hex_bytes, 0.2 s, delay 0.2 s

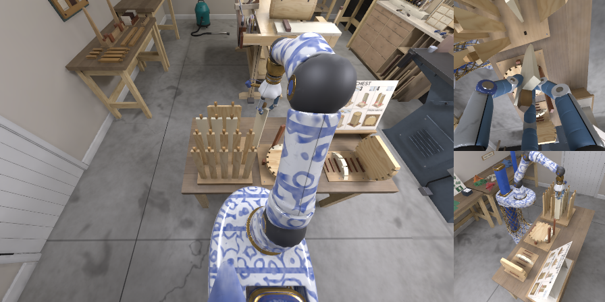R 174 495 535, -1 100 1, 72 0 70, 6, tips 0 -19 147, 5 4 146, -5 5 146. Base. Head 0 58. Camera 861, 0 85 53, 100 0 0

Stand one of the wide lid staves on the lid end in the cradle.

69F8E07F77F980BC53F7E800800800800800800800800800800800800800800
